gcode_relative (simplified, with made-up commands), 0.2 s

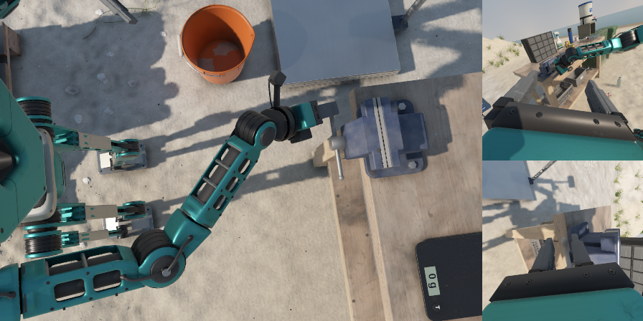R 693 41 934, 78 21 -59, 61 -1 79, 35. L 363 262 1104, 65 -76 -7, -71 -57 -41, 94. Camera 484 -145 1831, 2 11 -99, 99 -13 0

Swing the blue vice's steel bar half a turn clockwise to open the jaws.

T1 G91 G1 X12.2 Y3.7 Z-8.6 A-1.1 B-0.7 C-0.3 S34.7
